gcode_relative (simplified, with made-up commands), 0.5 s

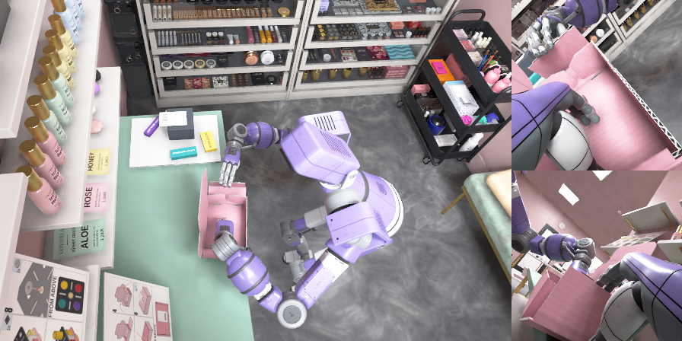R 424 -159 890, 28 74 -62, 21 58 79, 91, tips 15 -6 124, 21 100 126, 4 99 125, -13 100 122. L 469 50 837, 7 -3 -100, 17 99 -1, 73, tips 15 -2 124, 20 -87 126, 4 -94 125, -12 -95 122. Base. Camera 566 588 2180, -17 -51 -84, -98 18 8

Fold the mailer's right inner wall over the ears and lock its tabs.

T1 G91 G1 X4.6 Y25.7 Z-11.4 A0.8 B-0.5 C0.0 S90.5
T2 G91 G1 X0.0 Y0.0 Z0.0 A0.0 B0.0 C0.0 S77.5
